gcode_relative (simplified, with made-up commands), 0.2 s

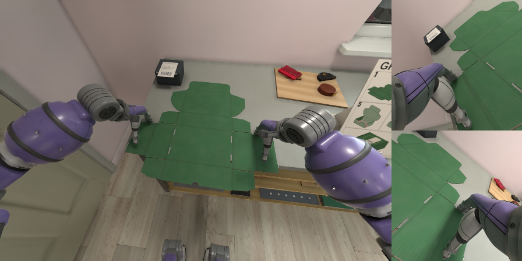R 445 -201 824, -16 -1 -99, 99 0 -16, 96, tips 15 -12 123, 21 106 124, 4 105 125, -13 107 122. L 468 240 824, -16 2 -99, -98 10 16, 96, tips 15 12 123, 24 -105 125, 6 -105 126, -10 -40 66. Base. Head 5 55. Camera 161 7 1291, 57 5 -82, 9 -100 0

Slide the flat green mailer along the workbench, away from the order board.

T1 G91 G1 X-9.7 Y11.2 Z0.1 A0.2 B0.0 C1.2 S96.0
T2 G91 G1 X-18.7 Y11.6 Z-0.6 A0.0 B0.0 C0.6 S96.0
T2 M100 (middle) 0.0 -0.9 -1.1
